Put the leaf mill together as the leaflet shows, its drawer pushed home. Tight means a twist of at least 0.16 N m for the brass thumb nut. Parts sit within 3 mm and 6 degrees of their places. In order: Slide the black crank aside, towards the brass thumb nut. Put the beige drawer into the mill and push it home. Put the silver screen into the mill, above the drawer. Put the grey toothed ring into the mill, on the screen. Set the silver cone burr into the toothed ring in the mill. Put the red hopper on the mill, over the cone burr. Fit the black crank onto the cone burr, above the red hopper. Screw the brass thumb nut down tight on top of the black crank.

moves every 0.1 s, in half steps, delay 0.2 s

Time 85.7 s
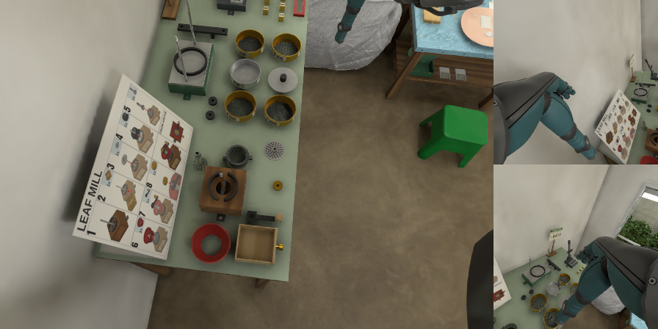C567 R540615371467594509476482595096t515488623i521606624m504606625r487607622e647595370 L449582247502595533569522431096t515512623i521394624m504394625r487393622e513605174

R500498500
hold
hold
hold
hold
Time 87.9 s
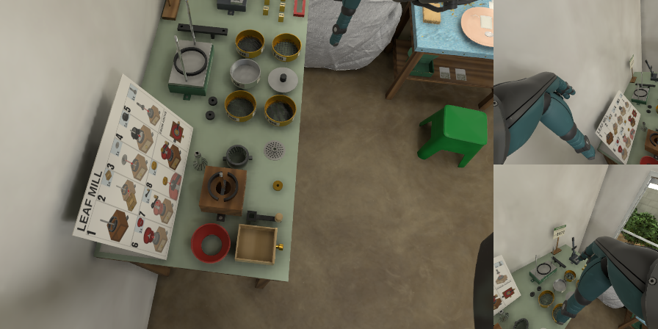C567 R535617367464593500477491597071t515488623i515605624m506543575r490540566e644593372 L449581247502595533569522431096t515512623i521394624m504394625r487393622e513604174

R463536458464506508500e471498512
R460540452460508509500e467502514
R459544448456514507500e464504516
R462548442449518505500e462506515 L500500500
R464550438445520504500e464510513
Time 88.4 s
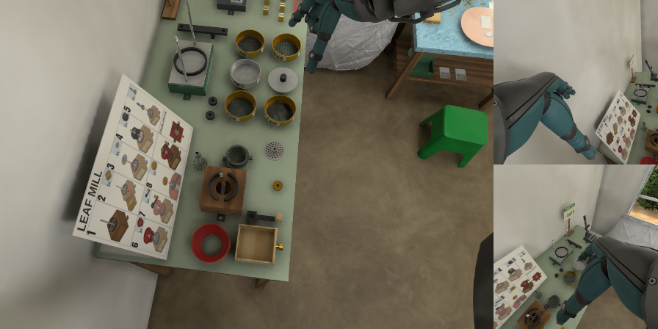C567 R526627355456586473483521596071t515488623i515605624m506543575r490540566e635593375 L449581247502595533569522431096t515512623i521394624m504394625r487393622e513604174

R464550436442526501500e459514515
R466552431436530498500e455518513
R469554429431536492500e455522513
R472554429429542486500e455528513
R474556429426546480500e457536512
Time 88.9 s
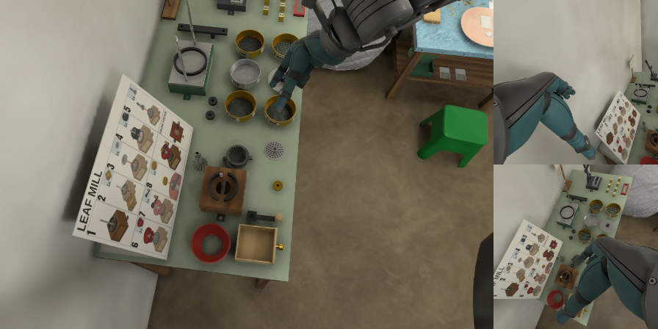C567 R516640336445562444504569572071t515488623i515605624m506543575r490540566e624597379 L449581247502595533569522431096t515512623i521394624m504394625r487393622e513604174

R479556431424550474500e463538509
R481556434423556467500e463546506
R484556437420560458500e469552504
R487556440419564451500
R492558446420566443500
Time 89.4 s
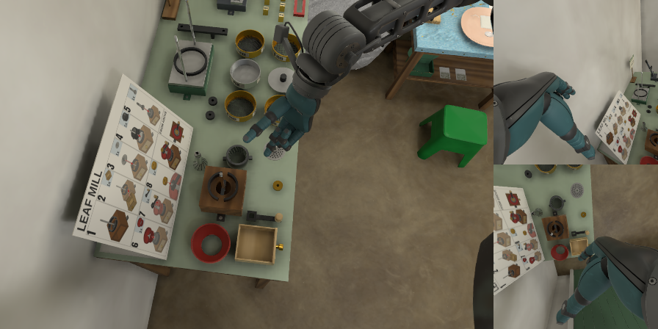C567 R509654317427535441544590500071t515488623i515605624m506543575r490540566e614609382 L449581247502595533569522431096t515512623i521394624m504394625r487393622e513604174

R494560451419568436500e486560496
R497562457419568430500e493572493
R501566465418568423500e502572490
R499564472418570420500e508566488
R488556481421576426500e515564484
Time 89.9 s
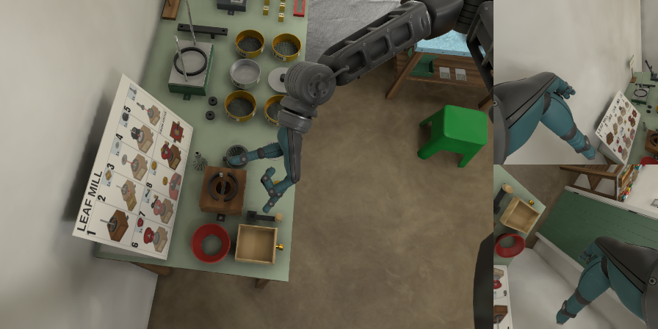C567 R507673304420549465547513413071t515488623i515605624m506543575r490540566e611627380 L449581247502595533569522431096t515512623i521394624m504394625r487393622e513604174

R472542495427578442500e521556484
R464530513439576458500e524546484
R464530526444576464500e525542483
R473536527442574468500e531556475
R488546513441566472500e539576460
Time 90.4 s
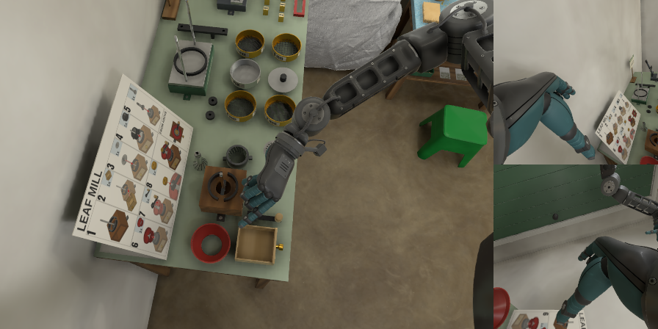C567 R501685305431569478470446421071t515488623i515605624m506543575r490540566e616641376 L449581247502595533569522431096t515512623i521394624m504394625r487393622e513604174

R501550501445558477500e546584449
R509550498449552481500e549582441
R513552502452550482500
R519554507453550480500
R525556510454550482500e553556427
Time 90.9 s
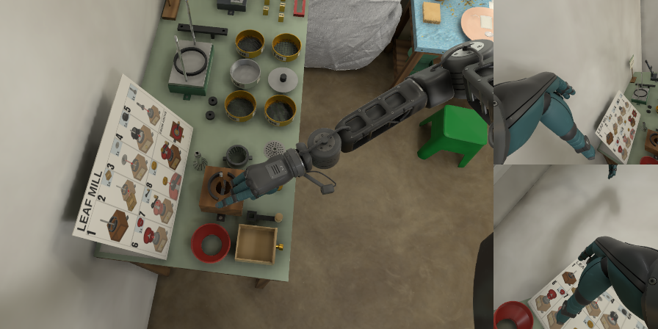C567 R501698307436573477428432483071t515488623i515605624m506543575r490540566e628661362 L449581247502595533569522431096t515512623i521394624m504394625r487393622e513604174

R532558512457550482500
R536558513459548481500
R542558514461548481500e548532428
R544556514467546481500e545524430
R549554513468544483500e542518430
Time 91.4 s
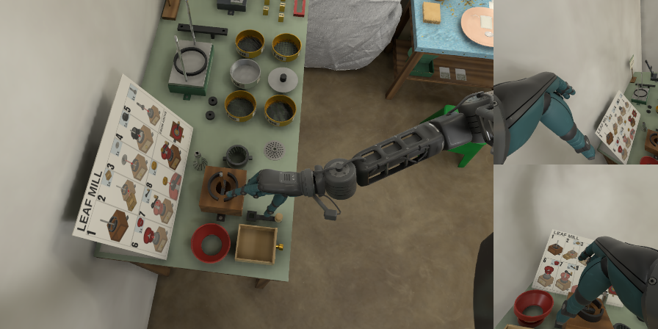C567 R509712310439575475423449538071t515488623i515605624m506543575r490540566e642673343 L449581247502595533569522431096t515512623i521394624m504394625r487393622e513604174

R550550512471542483500e541512432
R552548510475540484500e536508436
R550544509477538486500e533504438
R549542507480536486500e529502442
R548536506482532486500e524500449
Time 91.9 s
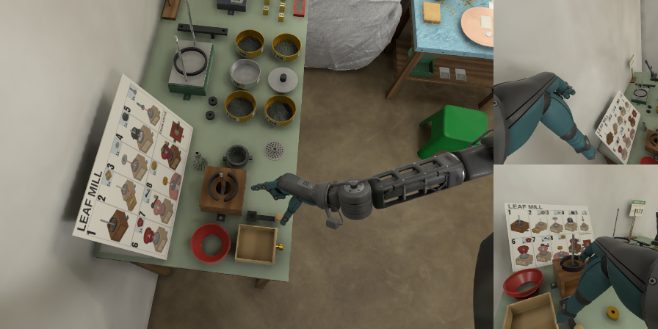C567 R524727313442578479443479579071t515488623i515605624m506543575r490540566e653676325 L449581247502595533569522431096t515512623i521394624m504394625r487393622e513604174

R544532504485528489500e521498455
R540528502486524491500e518498460
R535524501489522491500e515496465
R530518500492518491500
R524514500495514494500
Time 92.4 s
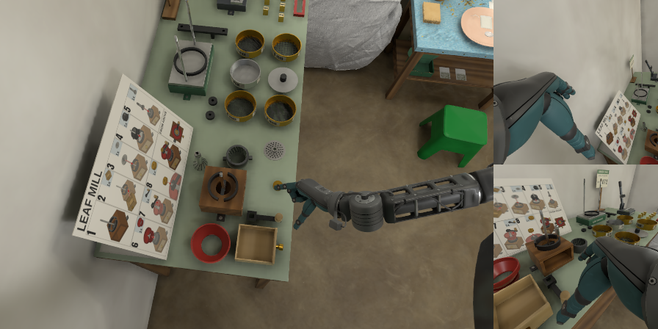C567 R534735314444581482462495592071t515488623i515605624m506543575r490540566e658676313 L449581247502595533569522431096t515512623i521394624m504394625r487393622e513604174

R516510500496510496500
R510506499
hold
R501500501500500500500
hold
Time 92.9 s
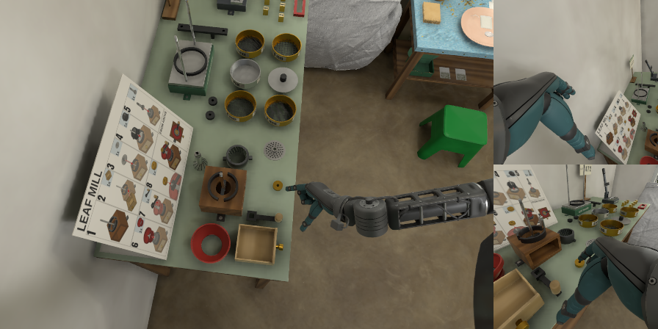C567 R539738314446583484471500596071t515488623i515605624m506543575r490540566e660675309 L449581247502595533569522431096t515512623i521394624m504394625r487393622e513604174

hold
R483512493t500510501i500485501e482512516
R468524488t500512501i500484501e463524525
R456524486t500514501i500486501e455530513
R456522483t500512500i500487500e456530496
R467518487499500501500t500513500i500487500
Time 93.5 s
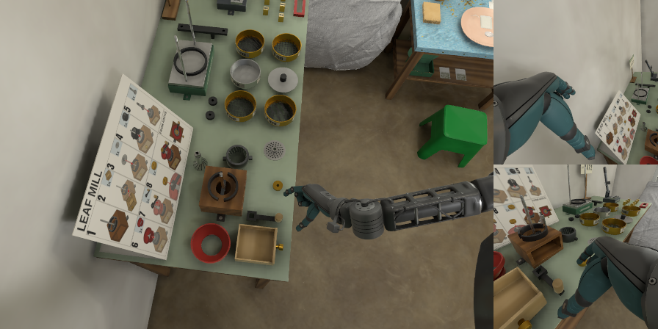C567 R534742313446583484471500596051t515500624i515589625m506543575r490540566e654679312 L449581247502595533569522431096t515512623i521394624m504394625r487393622e513604174

R482518492t500512500i500489500
R493522498t500511500i500495500
R499524499t500505500i500499500
R500514500t501507499i501490498m500500499r500500499
R500506500t500502500i500497500
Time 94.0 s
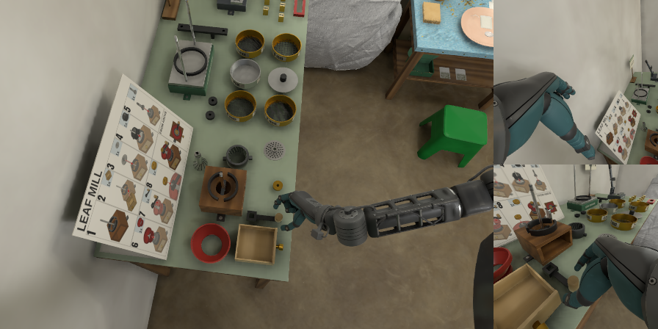C567 R529747310446582483471500596028t515516624i515576625m506543575r490540566e648683310 L449581247502595533569522431096t515512623i521394624m504394625r487393622e513604174

Rt500503500i500497500
Rt501516497i501487497m500500498r500500498
Rt499504500i499496500m500500501r500500501
Rt499502501i499499501r500500501
Rt499498501
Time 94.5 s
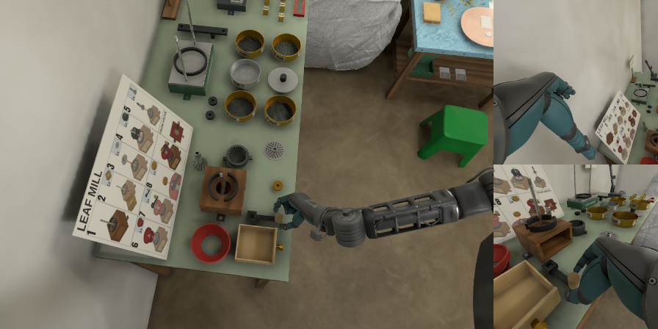C567 R529748310446582483471500596011t516527623i516564624m506543573r490540565e648683309 L449581247502595533569522431096t515512623i521394624m504394625r487393622e513604174

Rt501508498i501493498m500500498r500500498
Rt500504500i500495500m500501500r501500500
Rt500503501
Rt500501500i500499500m500500501r500500501
Rt500508497i501493497m500500498r499500498
